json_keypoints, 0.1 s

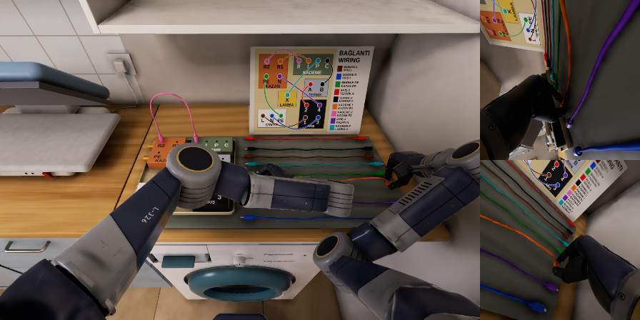R 470 -423 962, 0 -9 -100, 100 0 0, 1, tips 15 35 125, 16 58 127, 7 45 63, -10 42 56, -22 42 51. L 471 -49 921, 0 79 -61, -100 0 0, 1, tips 15 -36 125, 15 -61 127, 6 -44 74, -10 -41 66, -21 -39 59. Base. Head 0 48. Camera 113 -2 1455, 67 0 -75, 0 -100 0
{"right": {"points": [469.7, -412.4, 1081.5, 459.0, -423.0, 961.9, 480.0, -423.0, 961.9], "thumb": [15.2, 35.4, 124.5], "index": [15.7, 57.6, 126.7], "middle": [6.8, 45.1, 62.7], "ring": [-10.0, 42.1, 56.1], "little": [-21.8, 42.2, 50.7]}, "left": {"points": [471.1, -143.6, 994.8, 460.4, -48.9, 921.1, 481.4, -48.9, 921.1], "thumb": [14.5, -36.4, 124.7], "index": [15.2, -61.2, 127.0], "middle": [6.3, -43.6, 74.2], "ring": [-9.8, -40.5, 66.0], "little": [-21.0, -39.3, 59.3]}, "base": [0.0, 0.0, 0.000], "head": [0.000, 0.839]}

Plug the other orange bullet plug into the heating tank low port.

{"right": {"points": [469.6, -412.5, 1081.6, 459.4, -423.0, 962.1, 479.4, -423.0, 962.0], "thumb": [17.3, 50.2, 119.6], "index": [18.7, 42.6, 121.6], "middle": [6.8, 44.3, 63.4], "ring": [-10.5, 41.5, 56.7], "little": [-21.4, 42.2, 50.5]}, "left": {"points": [470.4, -143.2, 993.4, 459.7, -48.8, 919.3, 479.7, -48.8, 919.2], "thumb": [16.0, -48.7, 119.7], "index": [18.2, -44.6, 120.5], "middle": [6.3, -43.5, 72.2], "ring": [-9.8, -40.5, 64.0], "little": [-21.6, -39.3, 58.7]}, "base": [-0.1, 0.0, 0.000]}
